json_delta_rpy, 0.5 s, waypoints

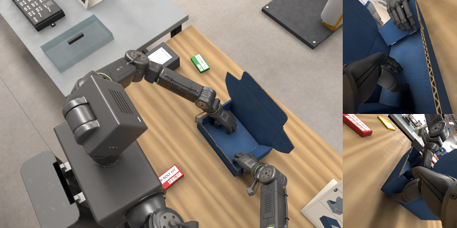R 450 -121 838, 0 6 -100, -4 100 6, 39, tips 13 25 105, 18 76 105, 3 76 106, -10 75 102, -23 68 92. L 493 58 815, 1 0 -100, -53 85 -1, 35, tips 13 -15 105, 17 -62 106, 3 -64 106, -10 -63 102, -23 -64 92. Base. Camera 84 -303 2034, 19 40 -90, 86 -51 -4

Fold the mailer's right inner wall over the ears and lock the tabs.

{"right": {"position": {"x": 0.9, "y": 0.9, "z": -1.3}, "rotation": {"roll": -0.2, "pitch": 0.1, "yaw": 0.0}, "grip": 0.08, "thumb": {"thumb_x": 4.6, "thumb_y": 34.8, "thumb_z": -18.4}, "index": {"index_x": -1.0, "index_y": -22.7, "index_z": -2.0}, "middle": {"middle_x": 0.0, "middle_y": -12.4, "middle_z": -2.2}, "ring": {"ring_x": 0.0, "ring_y": -5.1, "ring_z": 0.0}, "little": {"little_x": -0.1, "little_y": 3.1, "little_z": 0.1}}, "left": {"position": {"x": -3.2, "y": 6.3, "z": -15.6}, "rotation": {"roll": 0.5, "pitch": 0.4, "yaw": 0.0}, "grip": 0.65, "thumb": {"thumb_x": -1.0, "thumb_y": 16.8, "thumb_z": -1.1}, "index": {"index_x": 1.1, "index_y": -1.1, "index_z": -1.1}, "middle": {"middle_x": 0.0, "middle_y": 1.1, "middle_z": 0.2}, "ring": {"ring_x": 0.0, "ring_y": -0.3, "ring_z": 0.2}, "little": {"little_x": 0.1, "little_y": -0.7, "little_z": 0.0}}, "base": {"forward": 0.0, "left": 0.1, "turn_left": 0.0}}
